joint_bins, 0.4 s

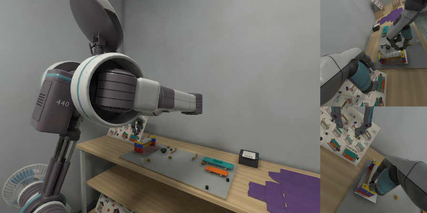R joints 100 2 -99 109 -137 91 -80, 527 271 171, -1 -1 -100, 99 16 -1, 2, tips 23 42 153, 24 72 155, 9 56 79. L joints 69 86 -55 107 107 -55 -36, 591 467 246, 0 1 -100, -65 76 0, 40, tips 22 -28 153, 30 -88 155, 6 -88 154. Torso joints 510. Camera -242 -659 550, 73 67 -14, 68 -73 4

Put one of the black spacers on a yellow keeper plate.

126 125 125 124 126 126 129 0 128 128 128 128 128 128 128 128 128 128 128 128 127 129 128 127 86 128 128 128 128 128 128 128 128 128 128
